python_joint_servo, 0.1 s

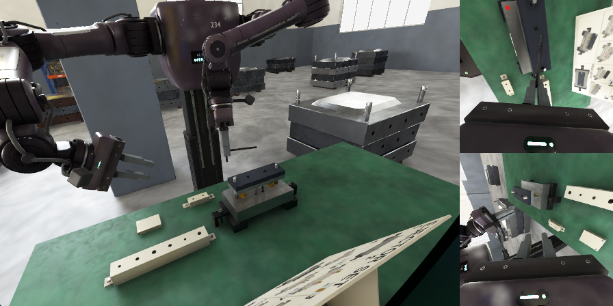R joints 85 70 -103 82 -76 56 86, 418 -300 233, -21 79 -57, 15 -55 -82, 22. L joints 98 2 -107 109 -70 -19 89, 393 -77 207, 34 -12 -93, 89 -27 36, 4. Torso joints 850. Base. Camera 901 -290 481, -82 36 -45, 44 90 -7
right.servo_j([1.483, 1.219, -1.792, 1.436, -1.320, 0.970, 1.499])
right.gripper.move(0.022)
left.servo_j([1.717, 0.041, -1.871, 1.909, -1.224, -0.326, 1.552])
left.gripper.move(0.004)
torso.move(0.850)
base.move(0.000, 0.000, 0.000)

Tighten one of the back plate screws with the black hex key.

right.servo_j([1.484, 1.219, -1.791, 1.437, -1.322, 0.969, 1.501])
left.servo_j([1.775, -0.034, -1.916, 1.798, -1.259, -0.152, 1.873])
left.gripper.move(0.000)
torso.move(0.849)
